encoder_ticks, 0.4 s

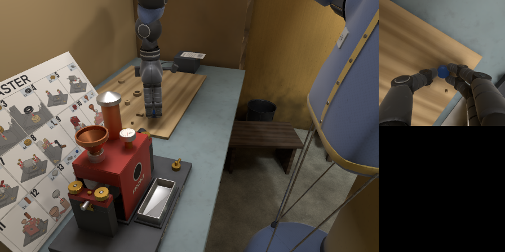R joints 111 26 -118 116 -65 10 68, 664 -69 853, -1 2 -100, -33 94 2, 17, tips 0 -20 176, 15 20 178, -15 19 178. Torso joints 606. Camera 420 673 1293, 13 -83 -55, -98 -18 3
3312,2346,702,3365,1314,2158,2818,17,0,-20,176,15,20,178,-15,19,178,606

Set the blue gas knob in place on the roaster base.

3323,2284,735,3389,1314,2171,2834,2,0,3,165,15,1,171,-15,1,171,606
